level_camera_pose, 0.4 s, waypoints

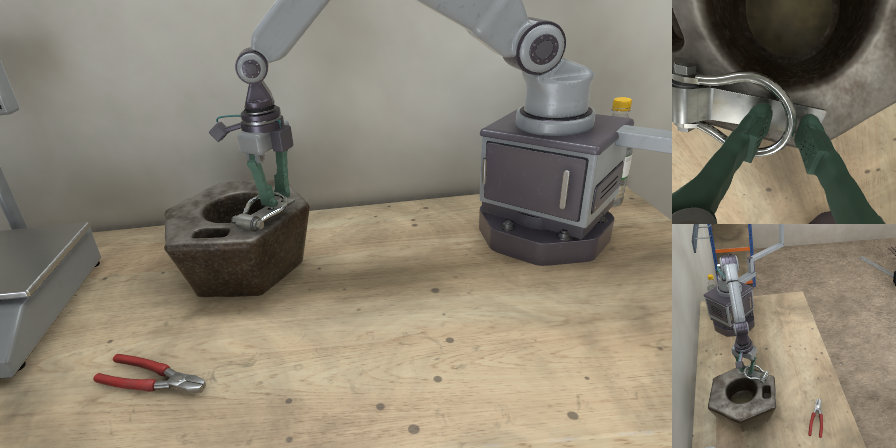R -142 352 786, 0 100 0, 49 0 87, 22. Camera 509, -5 47 88, 99 10 0
R464588446500600500549500587022

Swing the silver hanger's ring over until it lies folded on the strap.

R466573445501600501549499587064
